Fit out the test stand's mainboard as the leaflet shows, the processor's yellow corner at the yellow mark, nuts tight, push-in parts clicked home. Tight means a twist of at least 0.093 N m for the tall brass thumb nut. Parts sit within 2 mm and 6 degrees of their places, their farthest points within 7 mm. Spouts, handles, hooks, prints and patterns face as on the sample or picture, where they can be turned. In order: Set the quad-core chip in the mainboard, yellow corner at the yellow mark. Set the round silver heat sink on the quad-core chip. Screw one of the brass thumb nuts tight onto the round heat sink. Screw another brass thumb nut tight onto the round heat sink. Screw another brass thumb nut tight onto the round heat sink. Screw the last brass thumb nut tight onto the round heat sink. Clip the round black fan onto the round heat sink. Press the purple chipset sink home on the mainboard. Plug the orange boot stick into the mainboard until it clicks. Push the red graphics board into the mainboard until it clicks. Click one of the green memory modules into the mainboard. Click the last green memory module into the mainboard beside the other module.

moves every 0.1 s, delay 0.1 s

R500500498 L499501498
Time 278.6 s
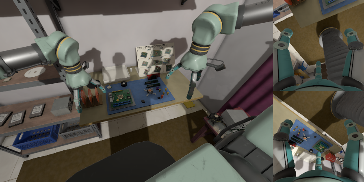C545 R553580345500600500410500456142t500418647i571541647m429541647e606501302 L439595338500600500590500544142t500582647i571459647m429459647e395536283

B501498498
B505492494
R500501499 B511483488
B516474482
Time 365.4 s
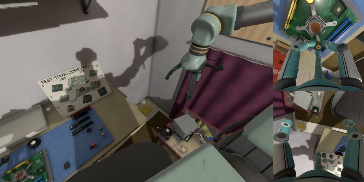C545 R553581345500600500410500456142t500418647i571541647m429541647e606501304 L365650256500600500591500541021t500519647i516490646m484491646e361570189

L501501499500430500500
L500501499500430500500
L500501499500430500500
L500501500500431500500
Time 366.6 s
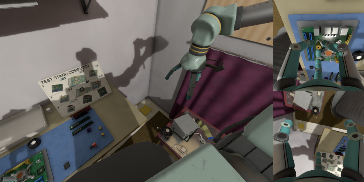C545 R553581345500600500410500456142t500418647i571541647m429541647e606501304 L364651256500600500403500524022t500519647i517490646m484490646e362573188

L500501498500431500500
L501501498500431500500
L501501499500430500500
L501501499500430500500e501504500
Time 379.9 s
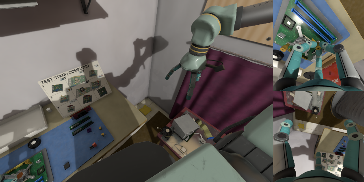C545 R553581345500600500410500456142t500418647i571541647m429541647e606501304 L365652256500600500538500407009t500511646i511492646m487494647e360568190

hold
L500500499500497500500t500494497i494505496m510504495
L500500499500492500500t500498499i498502499m503501499
L500499499500479500500t500501500i500499500m499500500
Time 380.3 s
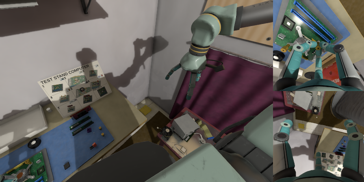C545 R553581345500600500410500456142t500418647i571541647m429541647e606501304 L365652256500600500537500407010t500511647i511493646m488494647e360568190

L500499499500464500500t500502500i501499500m498499500
L501498499500450500500t500503500i502498500m497499500
L501498499500442500500t500504499i503498499m496498499
L501499500500439500500t500505500i504498500
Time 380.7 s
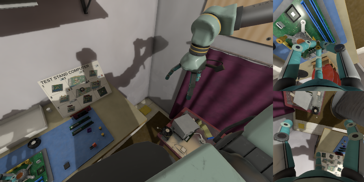C545 R553581345500600500410500456142t500418647i571541647m429541647e606501304 L365652256500600500562500421014t500514647i513492647m486493647e360568190

L501500500500437500500i503499500m499498500
L501501500500437500500m500499500
L501501500500436500500t500501500
L501501499500436501500
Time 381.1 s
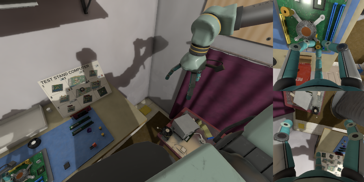C545 R553581345500600500410500456142t500418647i571541647m429541647e606501304 L365651256500600500598500482022t500519647i517490647m483491647e361569190

L500501500500436501500e500501500
L500502499500437500500
L500502500500437500500
L501503499500436500500
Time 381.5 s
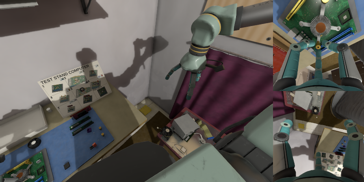C545 R553581345500600500410500456142t500418647i571541647m429541647e606501304 L365651256500600500579500562023t500519647i517490646m483491647e361570190

L501503499500440500500
L500502499500457500500
hold
L500501500
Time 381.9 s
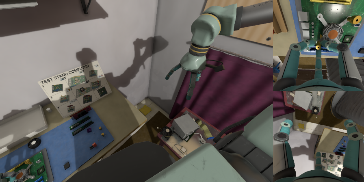C545 R553581345500600500410500456142t500418647i571541647m429541647e606501304 L365652256500600500521500598022t500519646i517490646m483491647e361571189

hold
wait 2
Lt500502501
Lt500496500i496503500m504502500
L501501499500501500500
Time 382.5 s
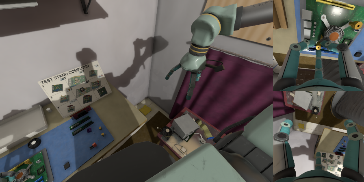C545 R553581345500600500410500456142t500418647i571541647m429541647e606501304 L365652256500600500515500599022t500518646i517490647m483491647e361571190

L501501499500503500500t500495500i496503500m505502500
L501501499500506500500t500496500i496503500m505502500
L501501499500515501500t500496500i495503500m505503500
L501501499500530500500t500498499i497502498m503502498
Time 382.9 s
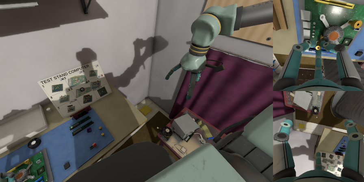C545 R553581345500600500410500456142t500418647i571541647m429541647e606501304 L365652256500600500518500598013t500514647i513492647m488493647e361571190

L501501499500543500500t500494497i491505495m508505495
L501501499500550500500t500490494i486509491m514507491
L501501499501552500500t500489494i486510491m515507491
L501500499501553500500t500491495i490509493m513504493
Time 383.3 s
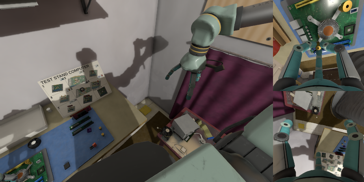C545 R553581345500600500410500456142t500418647i571541647m429541647e606501304 L365652256500600500557500582010t500512646i511492646m488495646e361571190

L501500498500553500500t500493497i493509495m512501495
L501500498500553500500i494510495m512500495
L501500499500553500500
L501500499500553500500i494511495
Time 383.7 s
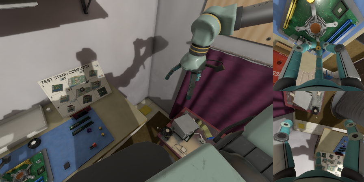C545 R553581345500600500410500456142t500418647i571541647m429541647e606501304 L365652256500600500597500525009t500512646i510491646m488496646e361570190

L501500499500547500500m513499495
L501500499500536500500
L501500499500526500500t500492496i493514494m515499494
L501501499500490500500i493514493
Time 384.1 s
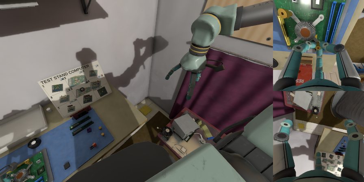C545 R553581345500600500410500456142t500418647i571541647m429541647e606501304 L365652256500600500597500474009t500512646i510491646m488496646e361569190

Li493515493m515498494
hold
L501500500
hold
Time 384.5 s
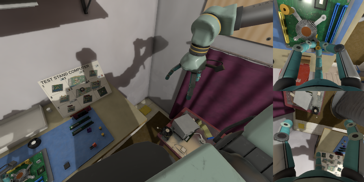C545 R553581345500600500410500456142t500418647i571541647m429541647e606501304 L365652256500600500599500486009t500512646i511492646m489495646e361569190

L501500500500504500500t500489494i488516490m518501491
L501500500500510500500i487517489m519502490
L501500501500517500500t500488493i487517488
L501500501500520500500
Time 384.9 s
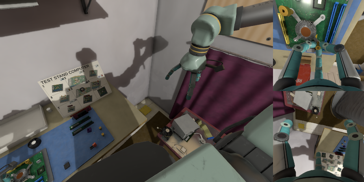C545 R553581345500600500410500456142t500418647i571541647m429541647e606501304 L365652256500600500598500480008t500511646i511492646m489495646e361569190

L501500500500518501500m520501490
L501500500
Li488518489m520500490
hold
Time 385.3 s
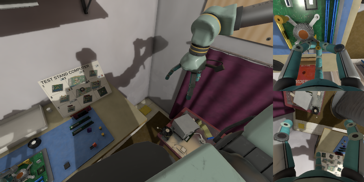C545 R553581345500600500410500456142t500418647i571541647m429541647e606501304 L365652256500600500593500463008t500511646i511492646m489496646e361569191

hold
L501500500501496500500t500494497i493508495m509502496
L501499501501492500500t500500501i499500500m501500500
L501499500500492500500t500501500i501499500m499499500
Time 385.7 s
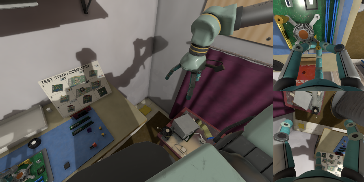C545 R553581345500600500410500456142t500418647i571541647m429541647e606501304 L365652256500600500594500465009t500512646i511492646m488496646e361569190

L501499500t500502500i503499500m498498500
L500496500t500503499i504499499m498497499
L500492500t500503499
L500484499m499498499
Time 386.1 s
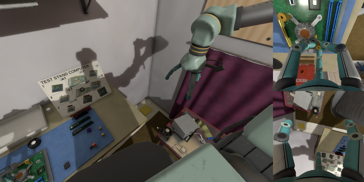C545 R553581345500600500410500456142t500418647i571541647m429541647e606501304 L365651256500600500595500470016t500515646i514490646m485494646e361569190

L501480498m499499500
L501483498t500502501i501500501m499499501
Lt500502501m499498501
Lt500502501i501501501
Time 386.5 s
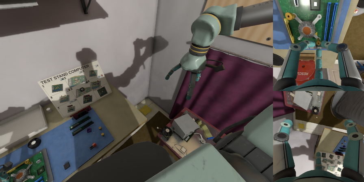C545 R553581345500600500410500456142t500418647i571541647m429541647e606501304 L365645256500600500595500470020t500517646i516490646m484492646e360566189

hold
Lt500501500
hold
L504499502501498500500t500501500i501500500m499499500
L511496507501494500500t500501500
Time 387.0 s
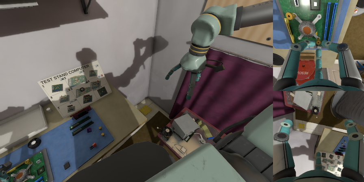C545 R553581345500600500410500456142t500418647i571541647m429541647e606501304 L365645256500600500596500470022t500519646i516490647m484491646e360566189

L521495515501489499500
L532496523500483500500
L541498530500479500500
L548499535500476500500
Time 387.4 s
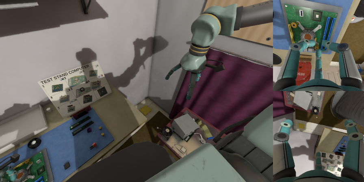C545 R553581345500600500410500456142t500418647i571541647m429541647e606501304 L372643262500600500599500484023t500520646i517490647m483490646e360569193

L551500538500474500500
L553500538500473500500
L553500538500472500500
L553500538500472500500
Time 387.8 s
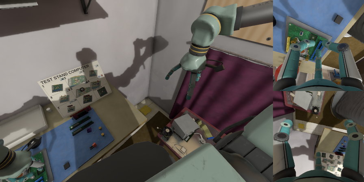C545 R553581345500600500410500456142t500418647i571541647m429541647e606501304 L389643275500600500599500515023t500520646i517490647m483490646e360578208

L553500538500473500500
L553500538500473500500
L553501538500473500500e521511564
L553501538501473500500e521500564
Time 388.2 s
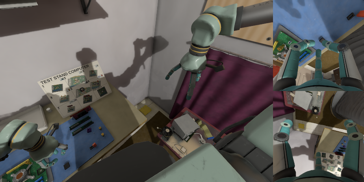C545 R553581345500600500410500456142t500418647i571541647m429541647e606501303 L405643287500600500591500542023t500520646i517490647m483490646e366588229

L552500538501472500500e523493564
L552500538501472500500e527491563
L552500538500472499500e531489562
L552501538500473500500e534490558
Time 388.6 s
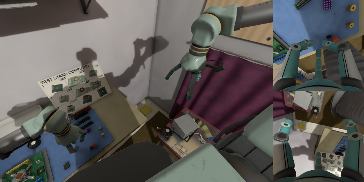C545 R553581345500600500410500456142t500418647i571541647m429541647e606501303 L426643302500600500569500572023t500520646i517490647m483490646e373588251

L550502536500474500500e537492553
L546505533501475500500e538497545
L538509527501479500500e533499534
L526515518501483499500e525503522
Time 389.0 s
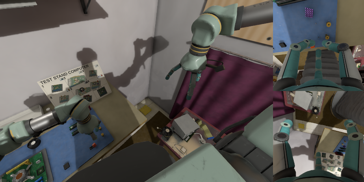C545 R553581345500600500410500456142t500418647i571541647m429541647e606501303 L442644314500600500544500590023t500520646i517490647m483490646e386585269

L514515510501489499500
L506511504
L501505500500498500500
L500501499500499500500
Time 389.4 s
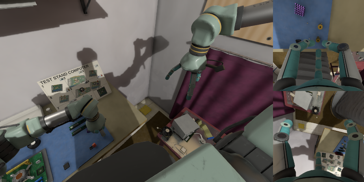C545 R553581345500600500410500456142t500418647i571541647m429541647e606501303 L448648319500600500532500595024t500520646i517490647m483490646e392587275

hold
hold
L500503498500491500500e500496502
L500506498500483500500
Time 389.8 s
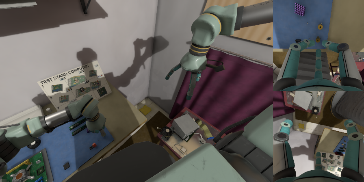C545 R553581345500600500410500456142t500418647i571541647m429541647e606501303 L448648319500600500531500595024t500520646i517490647m483490646e392587275

L500510498500483500500
L500515498
L500520499
L499522499e503505500
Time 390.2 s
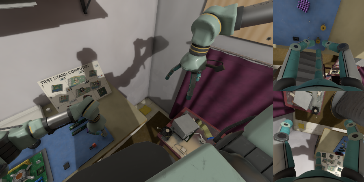C545 R553581345500600500410500456142t500418647i571541647m429541647e606501303 L448651318500600500515500599024t500520646i517490647m483490646e393589274

L500520499e502501501
L500516499e501498502
L500510499
hold
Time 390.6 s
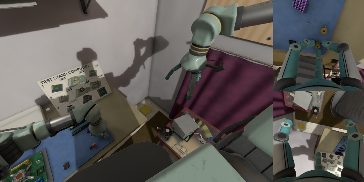C545 R553581345500600500410500456142t500418647i571541647m429541647e606501303 L448658318500600500515500599024t500520646i517490647m483490646e394590274

hold
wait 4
L498500499
hold
hold
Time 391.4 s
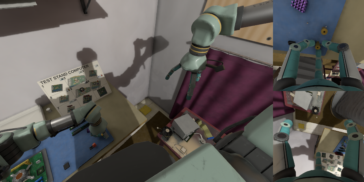C545 R553581345500600500410500456142t500418647i571541647m429541647e606501303 L448658318500600500515500599024t500520646i517490647m483490646e394590274

hold
Lt500496500i496502500m503502500
Lm504502500
Lt500496500i495502500m504502500
Lt500496500i496502500m504502500
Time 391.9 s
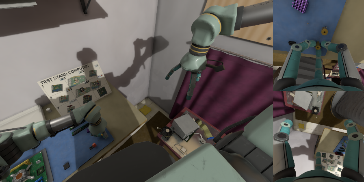C545 R553581345500600500410500456142t500418647i571541647m429541647e606501303 L447658318500600500515500599017t500516646i514492647m485492647e394590274

Lt500498499i496502498m503502498
Lt500495498i493504496m507504496
Lt500493496i489506493m511506494
Lt500492496i489506494m511506494
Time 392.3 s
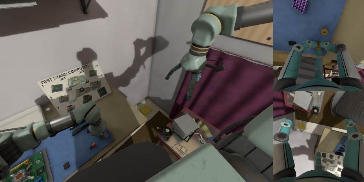C545 R553581345500600500410500456142t500418647i571541647m429541647e606501303 L447658318500600500515500599011t500513646i511494646m488494646e394590274

L500501498
Lt500494497
hold
Li490504495
hold
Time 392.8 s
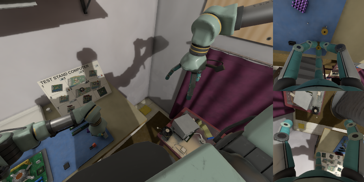C545 R553581345500600500410500456142t500418647i571541647m429541647e606501303 L448658318500600500515500599010t500513645i511494645m488494645e394590274

hold
L499495499
L499488499
L500478499
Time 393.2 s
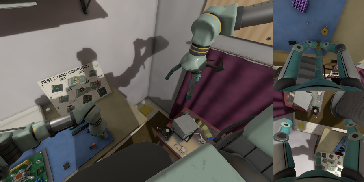C545 R553581345500600500410500456142t500418647i571541647m429541647e606501303 L448658318500600500515500599010t500513645i511494645m488494645e394590274

L500471499500499500500
L497463498500493500500
L492460495500485500500
L477467487500469500500
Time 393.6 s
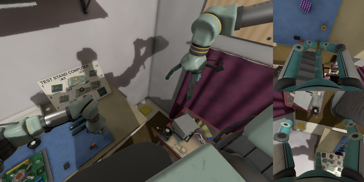C545 R553581345500600500410500456142t500418647i571541647m429541647e606501303 L447647318500600500511500599010t500513645i511494645m488494645e392585275

L462478479500455500500
L449490472500443500500
L443496469500438500500
L441500468500435500500e465505449
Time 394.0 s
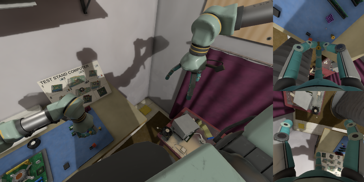C545 R553581345500600500410500456142t500418647i571541647m429541647e606501303 L434639311500600500459500591010t500513645i511494645m488494645e382582267

L441501468500435500500
L441501469500435500500
L441501469500435500500
L441501468499434500500
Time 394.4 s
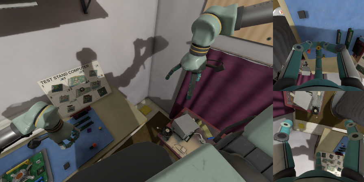C545 R553581345500600500410500456142t500418647i571541647m429541647e606501303 L414639301500600501407500536010t500513645i511494645m488494645e371585248

L441501468499434500500
L441501468499435500500
L441501468500435500500e487493449
L441501469500435501500
